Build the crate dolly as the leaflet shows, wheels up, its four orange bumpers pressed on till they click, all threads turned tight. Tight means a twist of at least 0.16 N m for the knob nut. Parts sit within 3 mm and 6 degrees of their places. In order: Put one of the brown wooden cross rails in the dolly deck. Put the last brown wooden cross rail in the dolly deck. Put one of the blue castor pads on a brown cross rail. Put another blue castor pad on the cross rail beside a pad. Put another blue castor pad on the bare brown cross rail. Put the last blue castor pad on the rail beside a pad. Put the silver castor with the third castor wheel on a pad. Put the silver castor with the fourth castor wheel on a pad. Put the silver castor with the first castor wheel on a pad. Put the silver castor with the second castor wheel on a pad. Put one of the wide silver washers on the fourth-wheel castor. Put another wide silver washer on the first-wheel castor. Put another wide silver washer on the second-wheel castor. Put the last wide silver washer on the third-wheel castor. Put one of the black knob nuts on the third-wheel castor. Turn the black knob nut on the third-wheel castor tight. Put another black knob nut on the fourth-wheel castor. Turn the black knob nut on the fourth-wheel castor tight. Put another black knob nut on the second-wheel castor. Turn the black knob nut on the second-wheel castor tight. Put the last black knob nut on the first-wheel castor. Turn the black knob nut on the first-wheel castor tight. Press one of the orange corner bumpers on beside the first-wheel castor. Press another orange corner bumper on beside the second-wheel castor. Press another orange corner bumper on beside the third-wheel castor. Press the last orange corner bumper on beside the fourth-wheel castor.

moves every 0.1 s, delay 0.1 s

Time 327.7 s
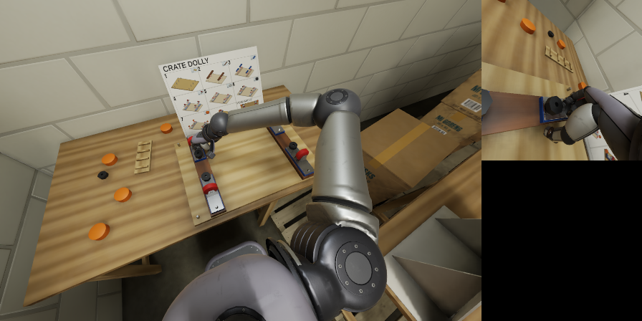C558 R463634344500600500407500538028t512513604i513569605m505537562r491534555e551562319 E477557

R518500487i500496500
R511499481i500496500
R504500476
R495500475i502495500e501502500
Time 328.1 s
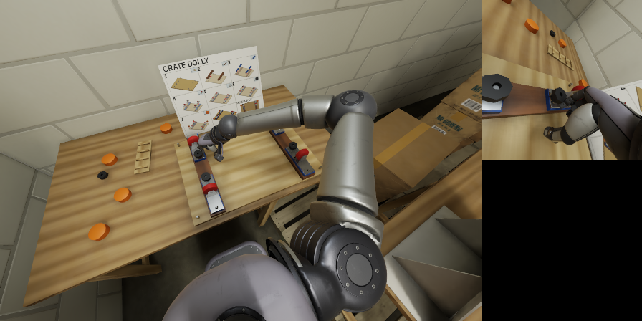C558 R469634341500600500408500539026t512512604i511566605m505537562r491534555e557561317 E477557

R486500477
R479501485
R476502493i501504500
R477501504i501505500
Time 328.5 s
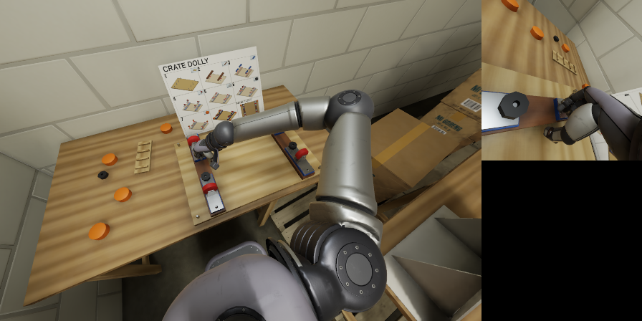C557 R464634335500600500408500538024t512512604i513561605m505537562r491534555e556561318 E477557

R481500511i500505500
R487499517i500504501
R493499519i499503501
R496499516
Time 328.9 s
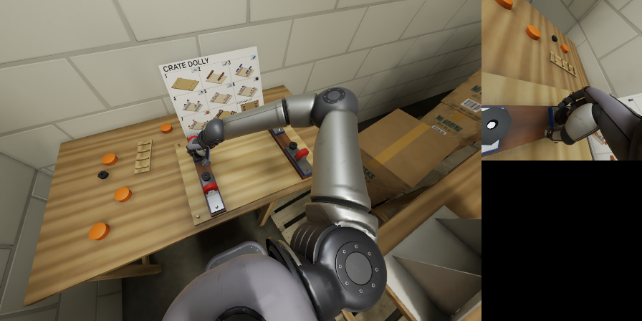C557 R459634339501600500407501538026t512513604i514566605m505537562r491534555e549561320 E477557

R496499509
R496499503i499499499
hold
hold
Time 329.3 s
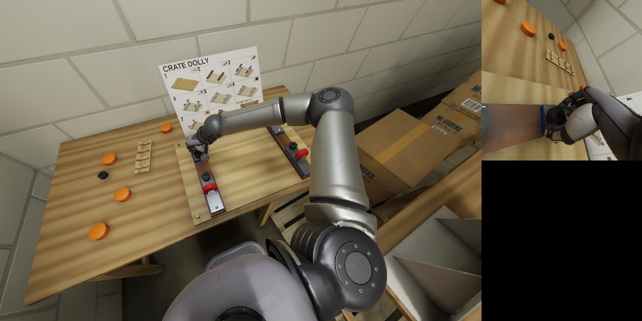C558 R458634342500600500407500538026t512513604i513566605m505537562r491534555e547561320 E477557

hold
R499499499500498500500
R499499499501494501500
R499500499500489500500
R500500499500483500500
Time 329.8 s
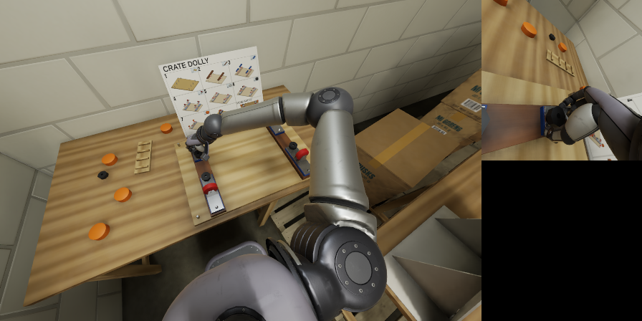C558 R457634342500600500407500536026t512512604i512566605m505537562r491534555e547561320 E477557

R500499499500476500500
R500499499500470500500e504524502
R499499499500466500500
R499500499500464500500
